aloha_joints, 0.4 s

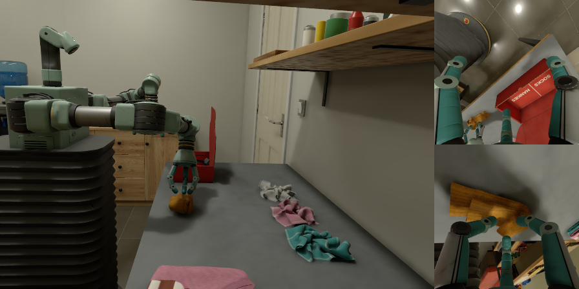R joints 92 13 -104 86 -134 123 -54, 507 -108 58, -5 -38 -92, -10 -92 39, 40, tips 0 -28 146, 24 14 147, -24 14 147. L joints 88 70 -63 131 -128 140 85, 338 331 199, 0 0 -100, 26 97 0, 142, tips 0 82 147, 71 -41 147, -71 -41 147. Torso joints 307. Base. Camera 526 -1142 443, 9 98 -20, 100 -9 4
[1.533, 1.215, -1.101, 2.286, -2.234, 2.447, 1.478, 1.00, 0.000, 0.082, 0.147, 0.071, -0.041, 0.147, -0.071, -0.041, 0.147, 1.613, 0.224, -1.809, 1.497, -2.336, 2.150, -0.944, 0.28, 0.000, -0.028, 0.146, 0.024, 0.014, 0.147, -0.024, 0.014, 0.147, 0.307, 0.000, 0.000, 0.000]

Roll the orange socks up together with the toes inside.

[1.530, 1.216, -1.101, 2.286, -2.234, 2.445, 1.479, 1.00, 0.000, 0.082, 0.147, 0.071, -0.041, 0.147, -0.071, -0.041, 0.147, 1.553, 0.479, -1.560, 1.689, -2.274, 2.021, -0.957, 0.28, 0.000, -0.028, 0.146, 0.024, 0.014, 0.147, -0.024, 0.014, 0.146, 0.307, 0.000, 0.000, 0.000]
